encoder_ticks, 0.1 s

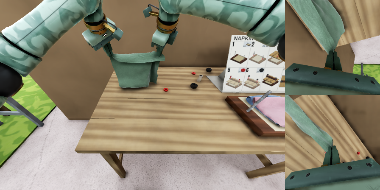R joints 135 19 -95 72 118 -100 26, 705 -105 213, 51 -1 -86, 73 -53 44, 2. L joints 117 19 -64 73 107 -124 -46, 710 124 212, 51 -1 -86, -59 72 -36, 2. Torso joints 141. Base. Head -3 41. Camera 248 -4 358, 75 -4 -66, -5 -100 0
3586,2263,970,2869,3392,910,2345,2,3380,2259,1324,2876,3265,640,1523,2,141,0,0,2048,2016,2518

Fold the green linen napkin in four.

3584,2277,961,2907,3423,892,2373,2,3374,2277,1306,2914,3317,615,1567,3,141,0,0,2048,2016,2518
